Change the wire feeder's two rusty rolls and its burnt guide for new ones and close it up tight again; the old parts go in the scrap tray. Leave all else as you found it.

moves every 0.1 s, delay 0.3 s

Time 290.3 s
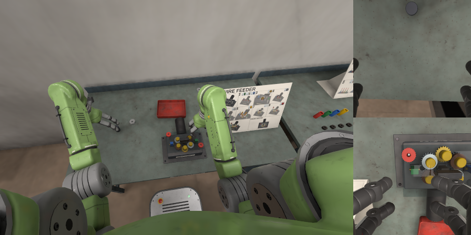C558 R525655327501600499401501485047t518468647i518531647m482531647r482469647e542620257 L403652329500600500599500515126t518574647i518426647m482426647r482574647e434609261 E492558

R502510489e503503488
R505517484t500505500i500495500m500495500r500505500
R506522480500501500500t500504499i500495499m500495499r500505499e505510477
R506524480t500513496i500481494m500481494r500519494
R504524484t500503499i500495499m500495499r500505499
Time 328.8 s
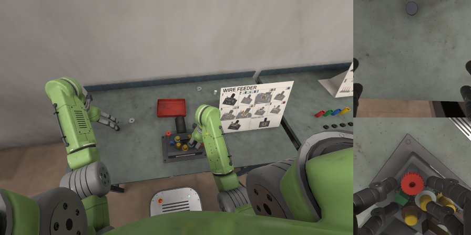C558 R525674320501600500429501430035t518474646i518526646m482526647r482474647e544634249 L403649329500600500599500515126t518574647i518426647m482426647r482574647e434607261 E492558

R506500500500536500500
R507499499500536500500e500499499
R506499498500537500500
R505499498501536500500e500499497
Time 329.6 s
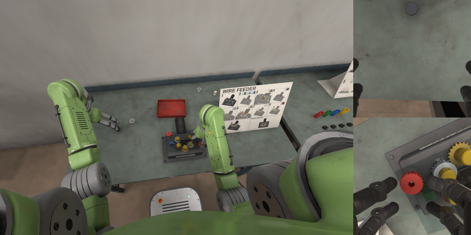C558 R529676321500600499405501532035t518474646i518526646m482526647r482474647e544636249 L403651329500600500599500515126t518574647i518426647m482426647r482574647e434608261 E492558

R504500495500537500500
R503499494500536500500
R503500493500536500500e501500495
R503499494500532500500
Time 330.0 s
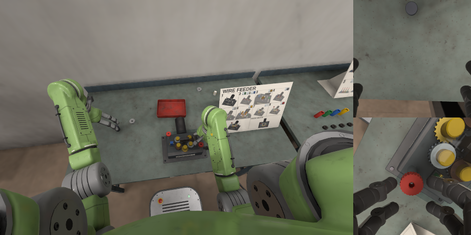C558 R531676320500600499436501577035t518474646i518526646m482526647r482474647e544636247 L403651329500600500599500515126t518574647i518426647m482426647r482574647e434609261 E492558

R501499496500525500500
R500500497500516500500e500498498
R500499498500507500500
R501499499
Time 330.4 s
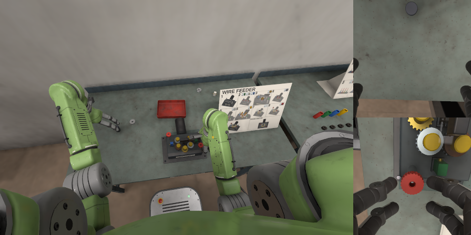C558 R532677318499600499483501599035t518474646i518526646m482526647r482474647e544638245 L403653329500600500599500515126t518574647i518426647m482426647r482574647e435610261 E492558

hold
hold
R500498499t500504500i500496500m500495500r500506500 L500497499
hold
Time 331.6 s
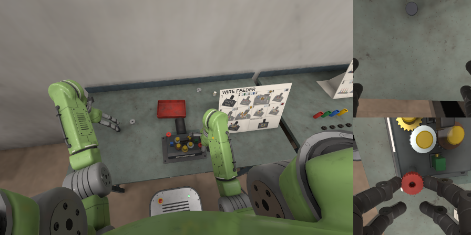C558 R532677317499600499497501600023t518481647i518520648m482516647r482485647e544637245 L403652329500600501599500515126t518574647i518426647m482426647r482574647e434609261 E492558

Rm500495500r500506500
Rm500495500
Rm500494500
Rt500508497i500489496m500490495r500511494
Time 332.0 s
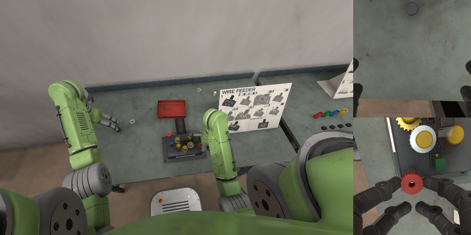C558 R532677317499600499497501600024t518480647i518521647m482511647r482492647e544637245 L403652329500600501599500515126t518574647i518426647m482426647r482574647e434609261 E492558

Rt500522490i500469486m500472482r500530481 L501499499
Rt500534481i500455471m500459466r500543464
Rt500536478i500452467m500457462r500545460
Ri500453467m500457463
hold
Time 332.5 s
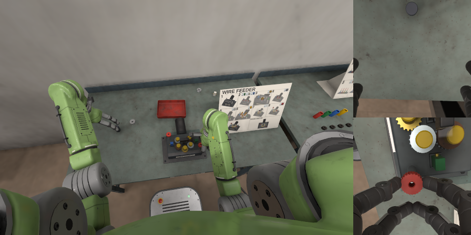C558 R532677317499600499497501600021t518482646i518518646m482506646r482496646e544637245 L403652329500600501599500515126t518574647i518426647m482426647r482574647e435609261 E492558

R501499500500496500500t500535479
R501499501500489500500
R501498503500480500500
R501499504500470500500
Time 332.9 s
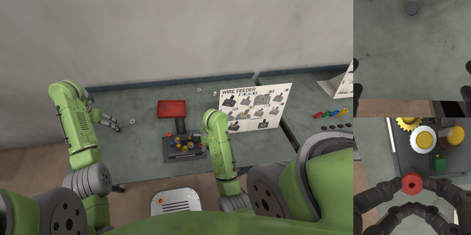C558 R532677317500600499497501600019t518483646i518518646m482505645r482496646e545637245 L403652329500600501599500515126t518574647i518426647m482426647r482574647e435609261 E492558

R500499505500465501500
R499499505501463501500
R498499505501463500500
R497499504500463500500
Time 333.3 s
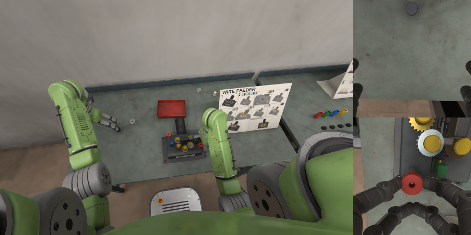C558 R532677318500600499469501595019t519483646i518518646m482505645r482496646e544636246 L403652329500600501599500515126t518574647i518426647m482426647r482574647e435609261 E492558

R496499503500463500500
R496499503500463500500
R495499502500463500500
R495499501501463500500
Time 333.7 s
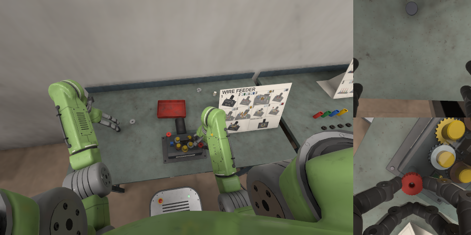C558 R531677320500600499424501565019t519483646i518518646m482505645r482496646e544634248 L403652329500600501599500515126t518574647i518426647m482426647r482574647e435609261 E492558

R495498501501464500500
R494498500500464500500
R494499499500464500500
R494499498500464501500e501491499
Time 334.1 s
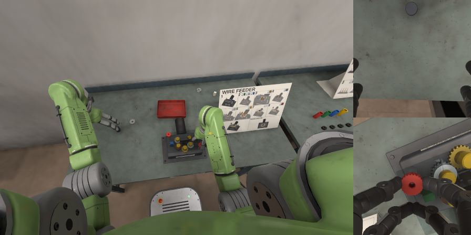C558 R528677321501600499401501514019t519483646i518518646m482505645r482496646e544632248 L403652329500600501599500515126t518574647i518426647m482426647r482574647e434609261 E492558

R493499498500463501500
R494499497500463500500
R494498497500464500500
R495498497500464500500
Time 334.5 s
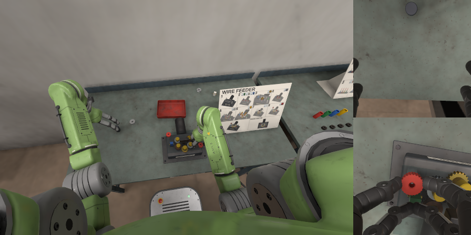C558 R526677321501600500408501461019t519483646i518518646m482505645r482496646e544629248 L403652329500600500599500515126t518574647i518426647m482426647r482574647e434609261 E492558

R496498496500463500500
R496498495500463500500
R497498494500464501500
R498497494500464501500
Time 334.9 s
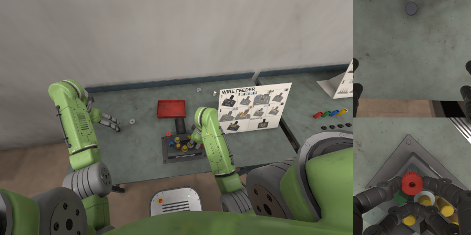C558 R524677320501600500442500419019t519483646i518518646m482505645r482496646e544626247 L403652329500600501599500515126t518574647i518426647m482426647r482574647e434609261 E492558

R498497493501463500500
R499497493501463500500
R500497493500464500500
R501497493500464500500e501501496
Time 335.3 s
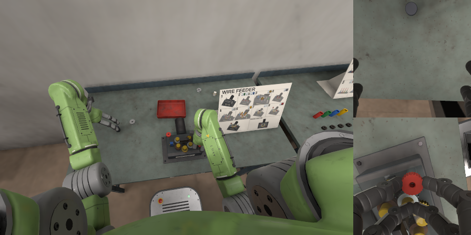C558 R523677318501600500493500400019t519483646i518518646m482505645r482496646e545624245 L403652329500600500599500515126t518574647i518426647m482426647r482574647e434609261 E492558

R501497493500463500500
R502497493500463500500e501504495
R503498493500464500500i501453467
R504498494500464500500i501453467e501503496
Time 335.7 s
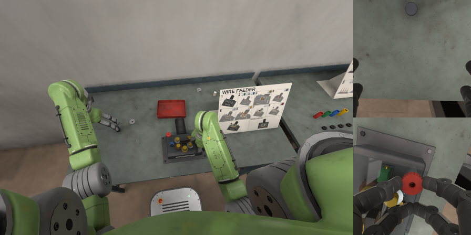C558 R524676315501600501547500412019t519483646i518518646m482505645r482496646e546622242 L403651329500600501599500515126t518574647i518426647m482426647r482574647e434609261 E492558

R504498495500464500500i501453467 Le500496500
R504498495500464500500t499534480i501453467e500503497
R505499496500463500500i501453467
R505498496500463500500i501453467e500504498
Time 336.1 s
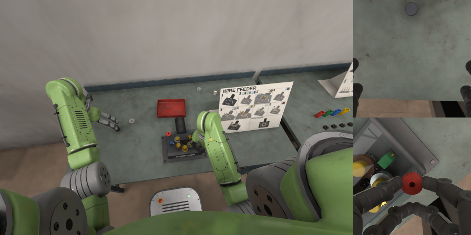C558 R525674313500600501586501449019t519483646i518518646m482505645r482496646e546621239 L403649329500600501599500515126t518574647i518426647m482426647r482574647e434608261 E492558

R505498497500464500500i501453467
R505498497500464500500i501453467
R505498498500468500500i501453467
R504498498500475500500i501453466
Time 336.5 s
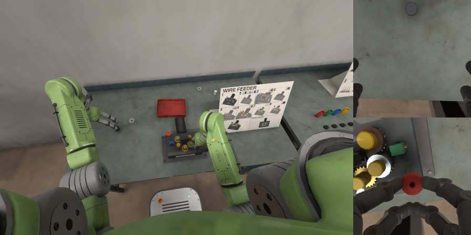C558 R527673313499600501600501502019t518483646i518518646m482505645r482496646e546621238 L403649329500600501599500515126t518574647i518426647m482426647r482574647e434607261 E492558

R503498498500484500500i501453466
Ri501453466
Ri501453467
Ri501453466
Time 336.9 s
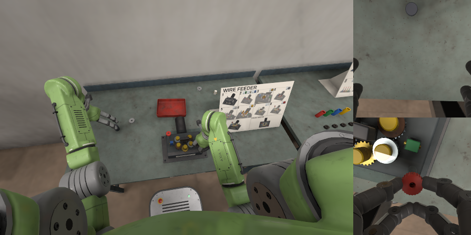C558 R529673313499600500588501547019t518483646i518518646m482505645r482496646e546618238 L403648329500600500599500515126t518574647i518426647m482426647r482574647e434606261 E492558

Ri501453466
Ri501453466
Ri501453466
Ri501453466
Ri501453466
Ri501453466
Ri501453466
R501499498500500500500i501453466 L501501498
Ri501453466
R501499498i501453466
Ri501453466 L500499499
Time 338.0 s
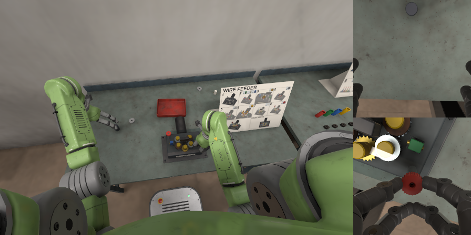C558 R530673313499600500585500553019t518483646i518518646m482505645r482496646e546618238 L403649329500600500599500515126t518574647i518426647m482426647r482574647e435606261 E492558

Rt500522490i501468483m500471481r500530480
Rt500504499i500494499m500494498r500506498
Rt500499500i500501500m500501500r500499500
Rt500499500i500501500
Rt500499499i500501499m500501499r500499499
Rt500498499i500501499m500501499r500499499
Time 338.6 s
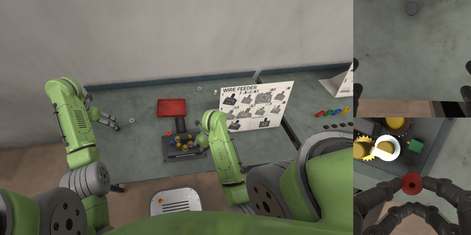C558 R530673314500600500585500553020t518482646i518518646m482506646r482496646e546618239 L403649329500600500599500515126t518574647i518426647m482426647r482574647e434607261 E492558

Rt500492500i500507500m500510500r500490500
Rt500490501i500510501m500516501r500482501
Rt500494501i500507501m500515501r500483501
Rt500499500i500501500
Rt500503500i500497500
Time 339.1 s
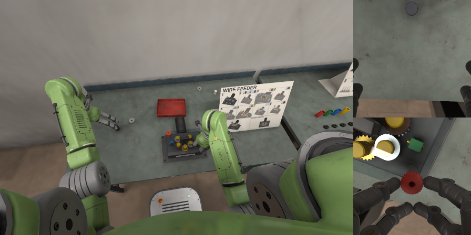C558 R530673314500600500585500553029t518477646i518522646m482510645r482492646e546618239 L403649329500600500599500515126t518574647i518426647m482426647r482574647e434607261 E492558

Rm500502500
R500500499500503500500
R499500497500510500500e501507499
R498500496501519500500
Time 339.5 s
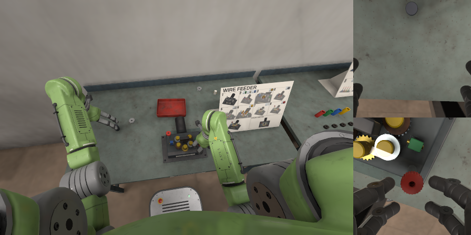C558 R530673314500600500585500553039t518472646i518528647m482525646r482475647e546618239 L403649329500600500599500515126t518574647i518426647m482426647r482574647e434607261 E492558

R496500496500528500500
R495500498500534500500
R495500499500536500500
R496500499500536500500
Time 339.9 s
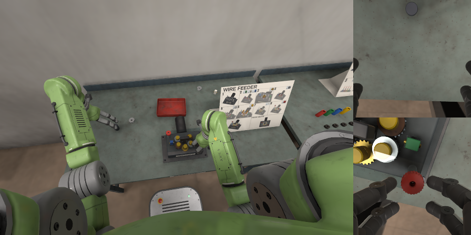C558 R529672313500600500592500539036t518474646i518526647m482526646r482475647e546619238 L403648329500600501599500515126t518574647i518426647m482426647r482574647e434606261 E492558

R495499500500537500500
R495499501500537500500
R496499501500536500500
R496499501500536500500
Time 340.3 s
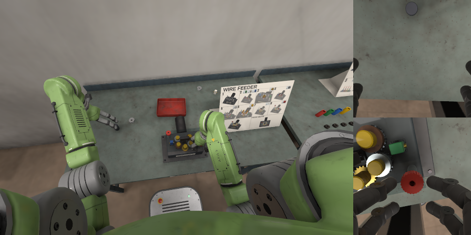C558 R527672313500600501599500488036t518474646i518526647m482526646r482475647e547622239 L403648329500600501599500515126t518574647i518426647m482426647r482574647e434606262 E492558

R496500502500536500500
R497500504501537500500
R497500504500537500500
R498500504500536500500
